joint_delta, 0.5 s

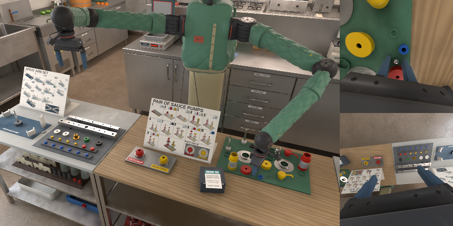R joints 107 56 -93 79 97 -103 23, 863 -516 584, 0 0 -100, 0 -100 0, 110. L joints 79 53 -113 92 81 -59 109, 759 383 28, 0 0 -100, 91 -42 0, 32. Torso joints 777. Base. Camera 1820 171 1044, -81 -20 -55, -24 97 0

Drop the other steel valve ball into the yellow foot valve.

L498499500498499501499475
